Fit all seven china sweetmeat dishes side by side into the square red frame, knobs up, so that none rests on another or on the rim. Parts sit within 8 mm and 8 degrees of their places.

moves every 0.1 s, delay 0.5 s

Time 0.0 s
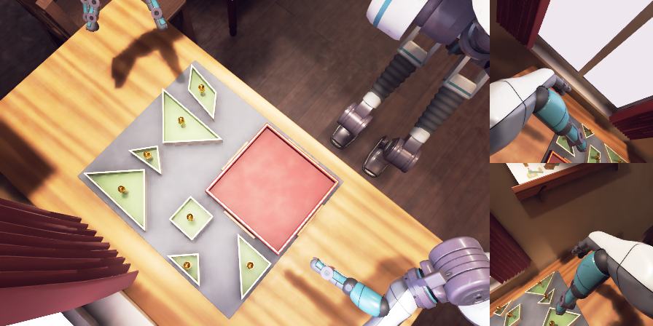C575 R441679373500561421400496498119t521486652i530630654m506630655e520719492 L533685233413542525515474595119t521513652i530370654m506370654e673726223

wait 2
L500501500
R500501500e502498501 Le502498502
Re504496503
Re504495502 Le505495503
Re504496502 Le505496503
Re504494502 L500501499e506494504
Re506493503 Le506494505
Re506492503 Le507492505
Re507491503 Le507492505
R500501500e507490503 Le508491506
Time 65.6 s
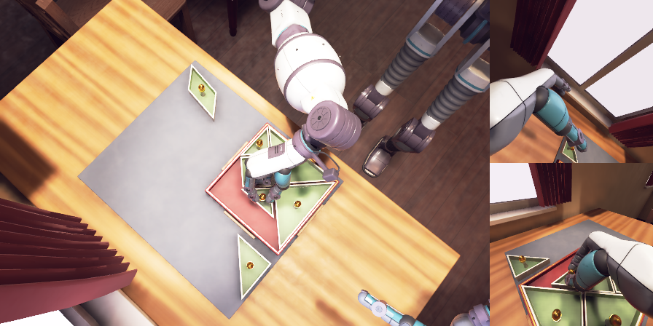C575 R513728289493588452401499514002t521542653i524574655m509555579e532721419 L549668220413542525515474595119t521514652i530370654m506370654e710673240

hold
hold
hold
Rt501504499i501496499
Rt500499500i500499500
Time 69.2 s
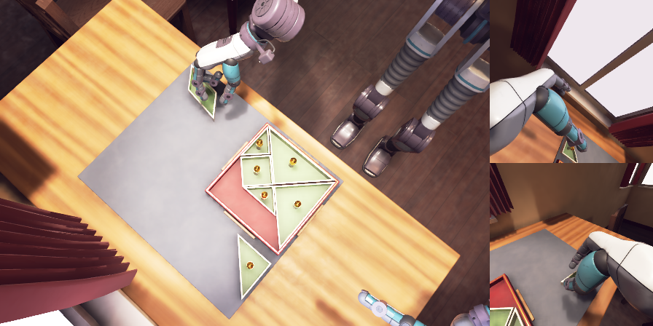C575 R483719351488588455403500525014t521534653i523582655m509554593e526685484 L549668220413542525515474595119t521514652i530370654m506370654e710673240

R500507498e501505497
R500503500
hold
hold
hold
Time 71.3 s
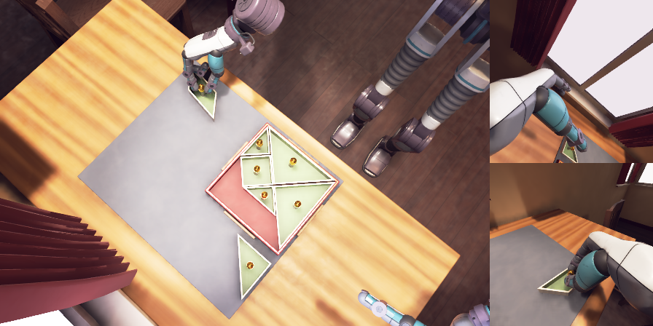C575 R475731361487589456404499526002t522541653i524573655m509554592e531681492 L549668220413542525515474595119t521514652i530370654m506370654e710673240

R500489500
R500477499t501508498m500500496
R501465498e488483500
R504459491m500500496e482483494
R509462479500499500500
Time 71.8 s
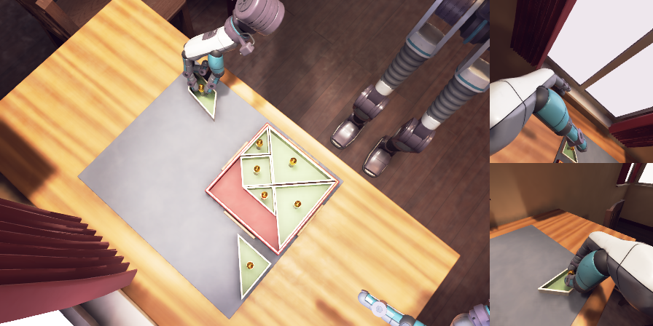C575 R475730361487589456404499526002t521541653i524572655m509554585e531681492 L549668220413542525515474595119t521514652i530370654m506370654e710673240

R512471469500498500500e486521468
R515482461500498500500m500502498e497549456
R517492457500498499500e499553449
R520497453500497500500
R521498450500497500500
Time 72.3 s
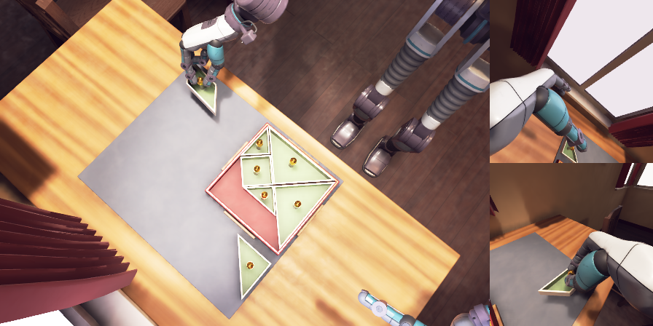C575 R476716359487588455404499526002t521541653i524572655m509554581e526676491 L549667220413542525515474595119t521514652i530370654m506370654e710673240

R522500448500497500500
R522500448500497500500e497527442
R522500448500496500500e498522443
R522500448499496500500e500519443
R522500448499497500500e503518443
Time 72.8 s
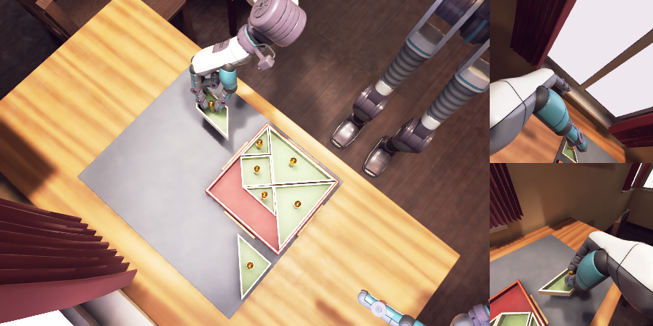C575 R485710335489589455403499522003t521541653i524572655m509556578e521698464 L549668220413542525515474595119t521514652i530370654m506370654e710673240

R522500449499497500500e504515444
R522499449e505512445
R522502449500497500500e511514445
R520503452e517514449
R519508457500498500500e517511458
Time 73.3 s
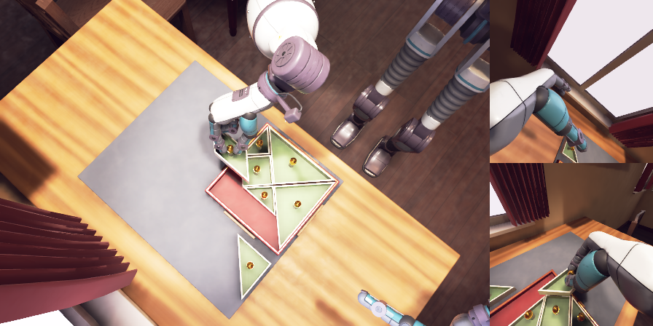C575 R496710309492589455401499517003t521541653i524572655m509556578e521709434 L549668220413542525515474595119t521514652i530370654m506370654e710673240

R515514467e513508472
R510520478499499500500e510507486
R505520489e508507497
R502516496e505505502
R500509499e503502503
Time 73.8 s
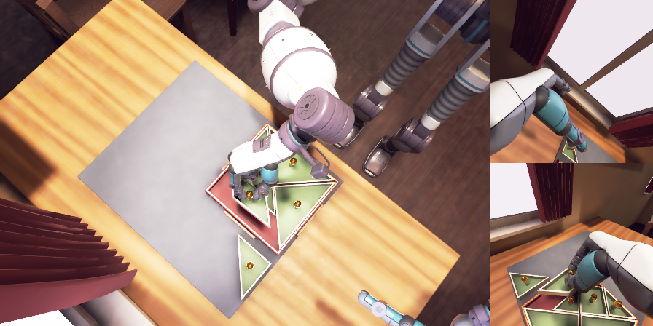C575 R506712283494589455401499513003t521541653i524572655m509556578e526716407 L549668220413542525515474595119t521514652i530370654m506370654e710673240

R500506500
hold
hold
hold
hold
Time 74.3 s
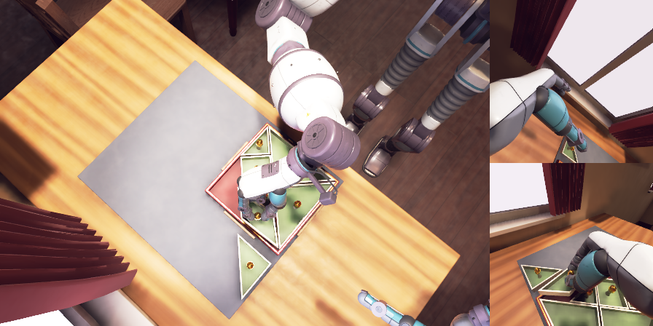C575 R509720277494589454401500512003t521541653i524572655m509556578e529718404 L549668220413542525515474595119t521514652i530370654m506370654e710673240

R501502500500503501500
R502504499500506502500
R502507499
R501507500t502507498
R501506502
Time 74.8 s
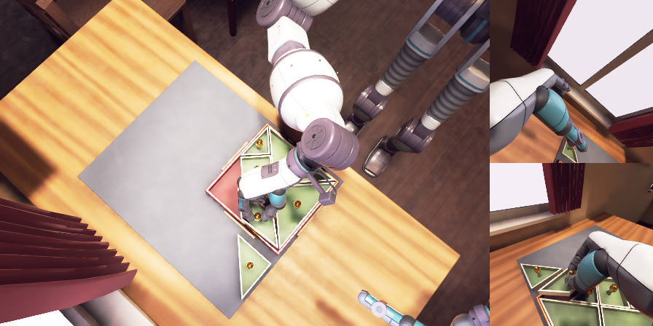C575 R509720277494589454401500512003t521541653i524572655m509556578e530719404 L549668220413542525515474595119t521514652i530370654m506370654e710673240

R502503503
R503501504
R503501503
R503501502
R502502501
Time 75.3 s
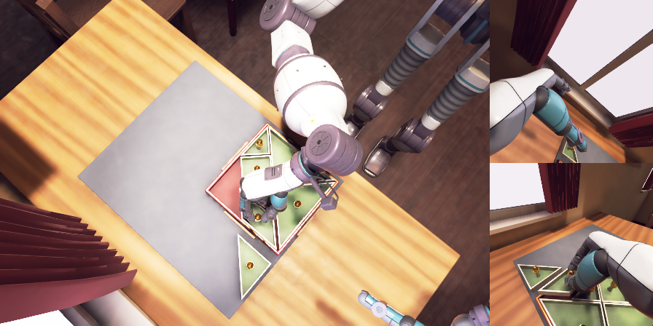C575 R510723277490589455402498517003t521541653i524572655m509556578e532720403 L549668220413542525515474595119t521514652i530370654m506370654e710673240

R501505501
R500508500
R500509499e500500501
R501507498
R501505498
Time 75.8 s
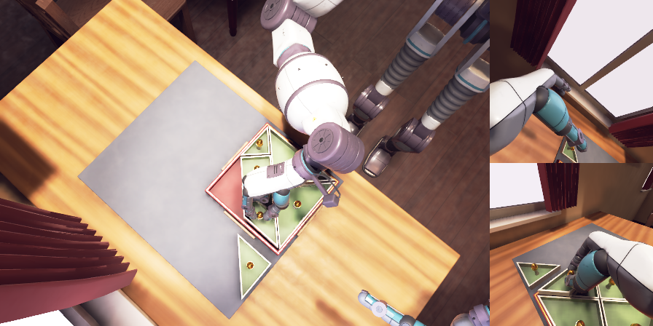C575 R511724278490588455402498517003t521541653i524572655m509556578e533721404 L549668220413542525515474595119t521514652i530370654m506370654e710673240

R501504499
hold
R500501500
hold
hold
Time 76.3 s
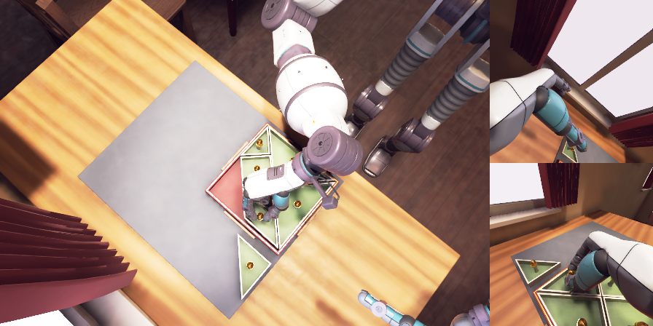C575 R511728277490589455402498517003t522541653i524572655m509556578e533721405 L549668220413542525515474595119t521514652i530370654m506370654e710673240

hold
R500501500t501504500i500496499
Rt500499500i500499500
Ri500501500
hold
Rt500499500i500501500
Rt500499500i500501500
Rt500496500i499504500
Rt500495500i499505500
Rt500497500m500500501
Rt500499500i500503500m500500502
R500494500t500499500i500503499m500498509
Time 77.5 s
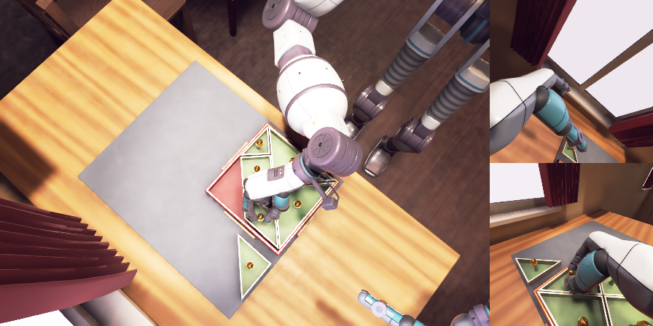C575 R511729277490589455402498517006t521539653i524574655m509556578e534722405 L549668220413542525515474595119t521514652i530370654m506370654e710673240

R500485501i500503499m500499506
R499477494500502500500m500499509
R497475480499504500500m500500506e498493468
R494480465498507499500m500500506e502492455
R492490455498509500500e508493449
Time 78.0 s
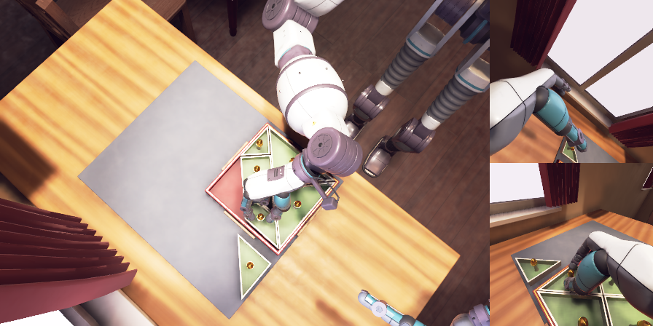C575 R511729277490589455402498517012t521535653i523579655m509556580e534722405 L549668220413542525515474595119t521514652i530370654m506370654e710673240

R492503453498509500500m500500502e513495452
R493514459498508500500e514497462
R494519469497506500500e512499475
R496523480498504501500e510502487
R497521488
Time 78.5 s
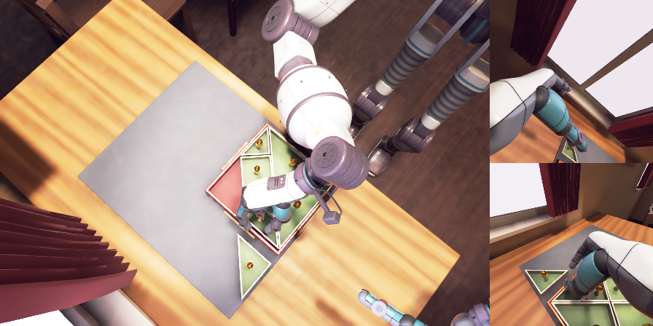C575 R509719268488588453403499524014t521534653i523582654m509554591e533719394 L549668220413542525515474595119t521514652i530370654m506370654e710673240

R498517494
R499511497499500500500
R500507498
hold
hold
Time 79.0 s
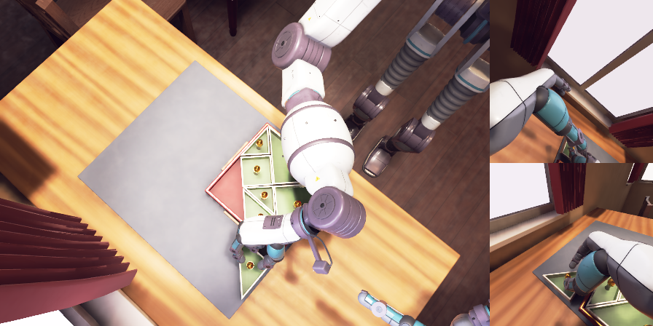C575 R506727251482586453406500534014t521534653i523582654m509554593e539718377 L549668220413542525515474595119t521514652i530370654m506370654e710673240

hold
hold
R500501501t500502500i500499500
Rt500501500i499500500
R500501501t500505499i500497499m500500498
Rt500502500i500499500m499500500
